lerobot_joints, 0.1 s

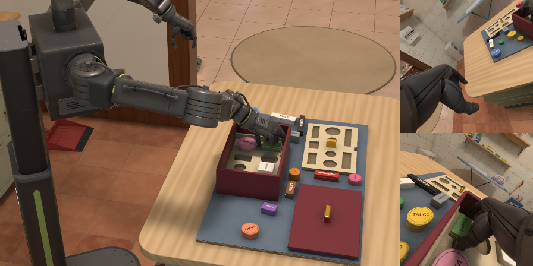R joints 90 45 -118 102 29 -64 121, 596 -227 51, 25 9 -96, 83 -54 17, 43, tips 13 1 104, 12 76 105, 6 38 52, -9 35 47, -18 35 43. L joints 99 67 -92 131 66 -70 57, 464 198 212, 0 0 -100, -98 22 0, 32, tips 13 -8 104, 12 -70 106, 5 -37 62, -9 -34 55, -18 -33 50. Torso joints 744. Base. Camera -162 -1744 1180, 28 79 -54, 94 -34 -2
{"right_j1.pos": 89.9, "right_j2.pos": 44.7, "right_j3.pos": -118.0, "right_j4.pos": 102.4, "right_j5.pos": 29.2, "right_j6.pos": -64.5, "right_j7.pos": 121.1, "right_grip.pos": 53, "right_thumb_x.pos": 12.7, "right_thumb_y.pos": 1.5, "right_thumb_z.pos": 104.5, "right_index_x.pos": 12.2, "right_index_y.pos": 76.2, "right_index_z.pos": 105.3, "right_middle_x.pos": 5.6, "right_middle_y.pos": 38.1, "right_middle_z.pos": 52.3, "right_ring_x.pos": -8.6, "right_ring_y.pos": 35.3, "right_ring_z.pos": 47.2, "right_little_x.pos": -18.3, "right_little_y.pos": 35.0, "right_little_z.pos": 43.1, "left_j1.pos": 98.8, "left_j2.pos": 66.9, "left_j3.pos": -92.2, "left_j4.pos": 131.0, "left_j5.pos": 66.1, "left_j6.pos": -69.8, "left_j7.pos": 56.5, "left_grip.pos": 40, "left_thumb_x.pos": 12.7, "left_thumb_y.pos": -8.5, "left_thumb_z.pos": 104.5, "left_index_x.pos": 12.1, "left_index_y.pos": -70.2, "left_index_z.pos": 105.8, "left_middle_x.pos": 5.3, "left_middle_y.pos": -36.7, "left_middle_z.pos": 62.0, "left_ring_x.pos": -8.7, "left_ring_y.pos": -34.2, "left_ring_z.pos": 55.4, "left_little_x.pos": -17.6, "left_little_y.pos": -33.2, "left_little_z.pos": 49.7, "t1.pos": 743.7, "forward.pos": 0.0, "left.pos": 0.0, "turn_left.pos": 0.0}

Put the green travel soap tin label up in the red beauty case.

{"right_j1.pos": 90.3, "right_j2.pos": 44.9, "right_j3.pos": -117.9, "right_j4.pos": 102.7, "right_j5.pos": 29.6, "right_j6.pos": -64.7, "right_j7.pos": 120.8, "right_grip.pos": 55, "right_thumb_x.pos": 11.7, "right_thumb_y.pos": -0.1, "right_thumb_z.pos": 104.5, "right_index_x.pos": 12.3, "right_index_y.pos": 76.8, "right_index_z.pos": 105.3, "right_middle_x.pos": 5.6, "right_middle_y.pos": 38.2, "right_middle_z.pos": 52.2, "right_ring_x.pos": -8.6, "right_ring_y.pos": 35.4, "right_ring_z.pos": 46.9, "right_little_x.pos": -18.0, "right_little_y.pos": 35.0, "right_little_z.pos": 43.2, "left_j1.pos": 98.8, "left_j2.pos": 66.9, "left_j3.pos": -92.2, "left_j4.pos": 131.0, "left_j5.pos": 66.1, "left_j6.pos": -69.8, "left_j7.pos": 56.5, "left_grip.pos": 40, "left_thumb_x.pos": 12.5, "left_thumb_y.pos": -7.9, "left_thumb_z.pos": 104.5, "left_index_x.pos": 12.0, "left_index_y.pos": -70.1, "left_index_z.pos": 105.8, "left_middle_x.pos": 5.3, "left_middle_y.pos": -36.8, "left_middle_z.pos": 61.8, "left_ring_x.pos": -8.8, "left_ring_y.pos": -34.0, "left_ring_z.pos": 54.5, "left_little_x.pos": -17.3, "left_little_y.pos": -33.2, "left_little_z.pos": 49.9, "t1.pos": 743.7, "forward.pos": -0.1, "left.pos": -0.1, "turn_left.pos": 0.0}
